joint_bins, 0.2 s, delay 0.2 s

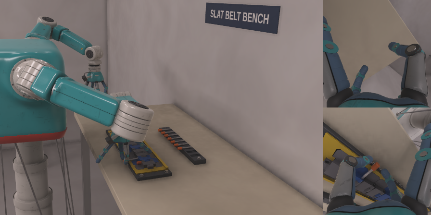R joints 58 57 -72 133 66 -86 -3, 316 -201 28, 6 0 -100, -1 100 0, 28, tips 0 -21 123, 94 0 111, 0 21 123, -96 0 109. L joints 77 99 -89 130 -89 68 -132, 325 399 106, 1 0 -100, -100 -1 -1, 62, tips 0 37 123, 97 0 108, 0 -38 123, -96 0 108. Torso joints 470. Base. Camera 8 -1377 586, 34 90 -29, 94 -35 3

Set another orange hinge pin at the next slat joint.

128 129 128 129 129 121 139 57 128 128 128 128 128 128 128 128 128 128 128 128 128 128 128 128 128 128 128 125 128 128 128 128 128 128 128 128 128 128 128 128 128 128 128 128
